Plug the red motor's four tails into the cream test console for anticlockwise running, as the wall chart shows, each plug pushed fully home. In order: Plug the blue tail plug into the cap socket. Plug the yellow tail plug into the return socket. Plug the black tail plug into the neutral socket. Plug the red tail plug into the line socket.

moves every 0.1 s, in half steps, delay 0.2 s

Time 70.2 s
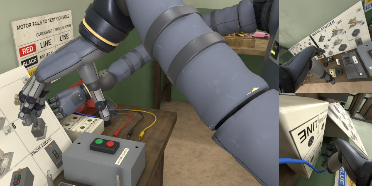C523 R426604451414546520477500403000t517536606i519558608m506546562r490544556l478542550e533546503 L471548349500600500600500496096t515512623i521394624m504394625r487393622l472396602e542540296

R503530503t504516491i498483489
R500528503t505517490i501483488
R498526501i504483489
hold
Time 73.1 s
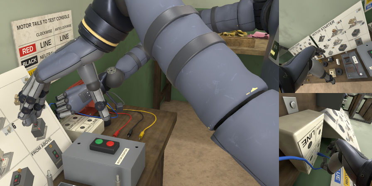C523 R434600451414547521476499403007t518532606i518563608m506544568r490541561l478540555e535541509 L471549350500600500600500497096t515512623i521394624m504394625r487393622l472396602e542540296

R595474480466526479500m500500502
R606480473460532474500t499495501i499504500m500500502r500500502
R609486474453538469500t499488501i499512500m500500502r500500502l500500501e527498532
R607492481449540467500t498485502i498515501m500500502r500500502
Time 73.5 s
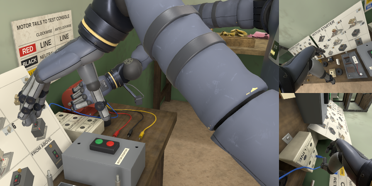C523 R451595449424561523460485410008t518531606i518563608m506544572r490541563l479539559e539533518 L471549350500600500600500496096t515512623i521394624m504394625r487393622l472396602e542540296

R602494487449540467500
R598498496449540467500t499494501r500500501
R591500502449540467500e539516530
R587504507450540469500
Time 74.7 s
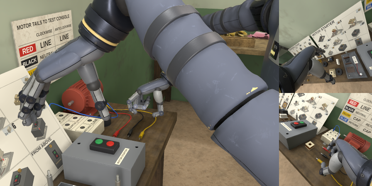C523 R505603447485593466401486504031t516515608i516579609m506544575r490541566l478539560e565545536 L471549350500600500600500496096t515512623i521394624m504394625r487393622l472396602e542540296

R503534503483516489500
R501526502486510493500
R501514502492504496500
hold
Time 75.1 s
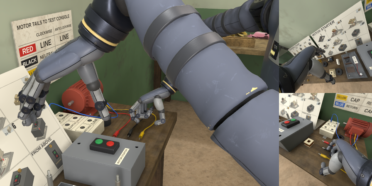C523 R507610447490588453402498519031t516515608i516579609m506544575r490541566l478539560e568548536 L471549350500600500600500496096t515512623i521394624m504394625r487393622l472396602e542540296

hold
hold
R497518497
R496536493
R498538494
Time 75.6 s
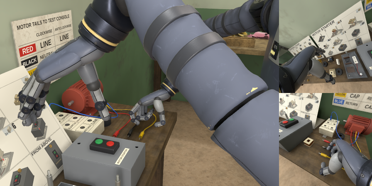C523 R507612447490587451402500520031t516515608i516579609m506544575r490541566l478539560e569549536 L471549350500600500600500496096t515512623i521394624m504394625r487393622l472396602e542540296

R499526498
R500514500
R500508500t501503498i501496499
R502506499t502511498i502489499
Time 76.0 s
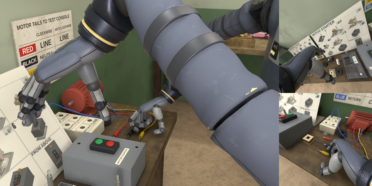C523 R506619446490587451402500520031t516515608i516579609m506544575r490541566l478539560e568553534 L471549350500600500600500497096t515512623i521394624m504394625r487393622l472396602e542540296

R503506497t501511498i501489499
R504504499t501512500i501488500
R503504500t500507500i500495500
R503502500i501495500
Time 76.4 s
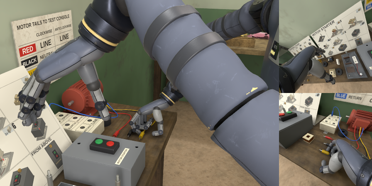C523 R506620446490587451402500520019t517523607i517570608m506544575r490541566l478539560e569554534 L471549350500600500600500496096t515512623i521394624m504394625r487393622l472396602e542540296

Rt500503500i500496500
Rt500495499i501497499
Rt500500498i501493497m500500498r500500499l501501498
R501500502t500501500i500499500m500499500r500500501l501500500
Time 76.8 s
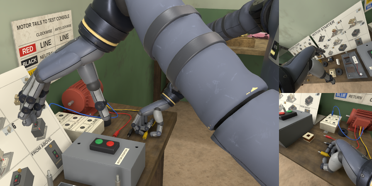C523 R507621446490587451402500520008t517530607i518563608m506544575r490541566l478539560e569554534 L471549350500600500600500496096t515512623i521394624m504394625r487393622l472396602e542540296

Rt500504499i500497499m500500499r500500499l500500499
Rt500501501i499502502m500500501r500500501l500500501
R500502500t500502499i500499499
R500504500t500501501i499502501
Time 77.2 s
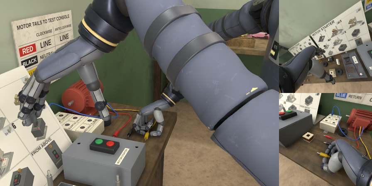C523 R507621446490587451402500520006t517531606i518560607m506543574r490540566l479539559e569554534 L471549350500600500600500496096t515512623i521394624m504394625r487393622l472396602e542540296

R500504500i500501500
hold
hold
Rt500505500i500495500
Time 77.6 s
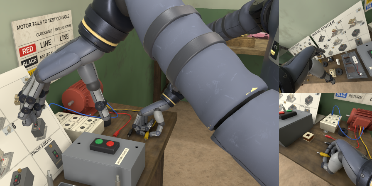C523 R507621446490587451402500520005t517533606i518561608m506544574r490541566l479539559e569555534 L471549350500600500600500496096t515512623i521394624m504394625r487393622l472396602e542540296

hold
Rt500504500
Rt500500499i500498499
Rt500504497i501495496m500500497r500500498l500500498
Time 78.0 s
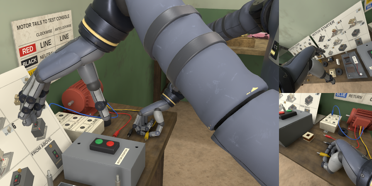C523 R507621446490587451402500520001t518535606i518559608m506544574r490541566l479539559e569555534 L471549350500600500600500496096t515512623i521394624m504394625r487393622l472396602e542540296

R500504500t501509495i502491494r500500497l501500497
R500502500t501508496i502492496m500500497
Rt501506497i501494497m500500497r500500497l501501497
R500498500t501505498i501495498m500500497r500500497
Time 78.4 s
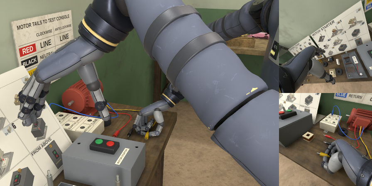C523 R507621446490587451402500520000t518535605i519558607m507544572r490541564l479539558e569555534 L471549350500600500600500496096t515512623i521394624m504394625r487393622l472396602e542540296

R500496500t500502499i500497499m500500497l500500498
R500492500m500500497r500500497l500500498
R500486500m500500497l500500498e493486504
R500474500t500505498i500496498m500500497r500501497l500501498e492480506
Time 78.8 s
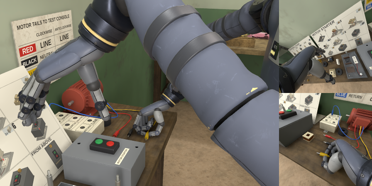C523 R507621446490587451402500520000t518535606i519558607m507544569r490541561l479540555e569555534 L471549350500600500600500497096t515512623i521394624m504394625r487393622l472396602e542540296

R500460500e496478508
R500456500i501496498m500500497r500501498l500501498e499480508
R500460500
R502472499
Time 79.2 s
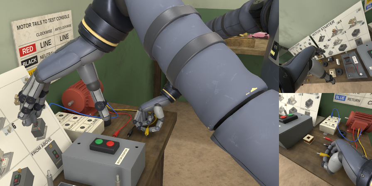C523 R507616446490587451402500520001t517535606i518558607m507544565r490541558l479541553e568551535 L471549350500600500600500497096t515512623i521394624m504394625r487393622l472396602e542540296

Rm500501499r499501499l500501499
hold
hold
R493492498511492507500
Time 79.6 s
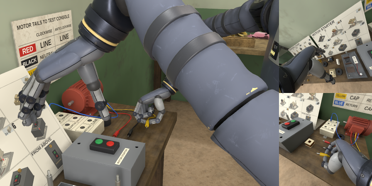C523 R507610446490587451402500520001t517535606i519558607m507544563r490542557l478541551e568548536 L471549350500600500600500496096t515512623i521394624m504394625r487393622l472396602e542540296

R487482498523482512500
R483474496534474518500
R479470494542470525500
R472466495547466531500
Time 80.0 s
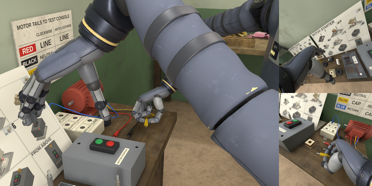C523 R506608446489590458401494513001t517535606i519558607m507545562r490542556l478542551e566548536 L471549350500600500600500496096t515512623i521394624m504394625r487393622l472396602e542540297

R468464493551462533500e460478484
R465466493554460533500e459474482
R461468491554460533500t501504499r500501499e462476483
R455472493553462531500t501505499i500495498e464478478
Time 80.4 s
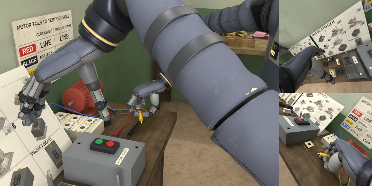C523 R500601446476596486405474483001t517535606i519558607m507545562r490542556l478542551e559544533 L471549350500600500600500496096t515512623i521394624m504394625r487393622l472396602e542541297

R450476493551462533500t502506498i501494497e466476482
R440480493552460534500t501507497i501493497
R430486494554462533500t501508496i501492496
R417492492553462531500t501510495i502491495
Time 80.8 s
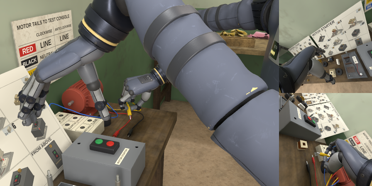C523 R489595445453587512424467445001t518535606i518557608m507545562r490543556l478542551e551539529 L471549350500600500600500496096t515512623i521394624m504394625r487393622l472396602e542540296

R406498491550462531500t501511494i502490494e459478464
R407500492544466528500e462480464
R418502493538472523500e467484467
R432506494527480516500
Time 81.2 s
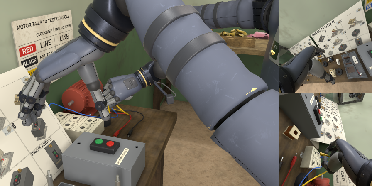C523 R470592444428565526451480415000t518536606i519557608m507545562r490543556l478542550e543534522 L471549350500600500600500497096t515512623i521394624m504394625r487393622l472396602e542540296

R446508495517486511500
R466516497508492506500
R485520497t501509495i502491495
R493514498500500500500t500506497i501494497
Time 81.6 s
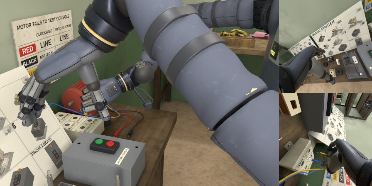C523 R454593442417549526467494406000t518536606i518557608m507545562r490543556l478542550e537533516 L471549349500600500600500497096t515512623i521394624m504394625r487393622l472396602e542540296

Rt500504498i501495498
hold
Rt500505498
R503502500t500506497i501494497
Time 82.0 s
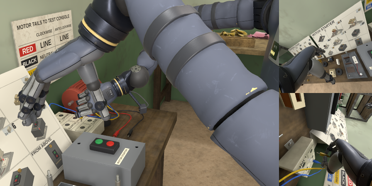C523 R452595442416548526468495405000t518536606i518557608m507545562r490543556l478542550e536535514 L471549350500600500600500496096t515512623i521394624m504394625r487393622l472396602e542540297

R503510500503500503500t501508496i502492496
R504518499
R502520499503500503500i501492496
R500516500
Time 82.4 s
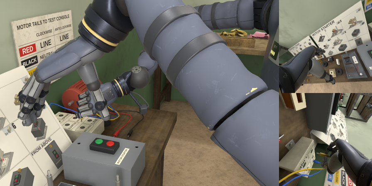C523 R452596442415547526469495405000t518535606i519557608m507545562r490543556l478542550e536536514 L471549350500600500600500496096t515512623i521394624m504394625r487393622l472396602e542540297

R500512500t501509496
R500510500
R500510500
R501510502
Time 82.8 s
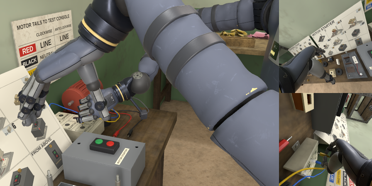C523 R452600442415545526469496405000t518535606i518557608m507545562r490543556l478542550e536539513 L471549350500600500600500496096t515512623i521394624m504394625r487393622l472396602e542540297

R501512502
R501514502
R500518500t501510495i502490495e499506496
R500522500t502512493i503489493e499506496
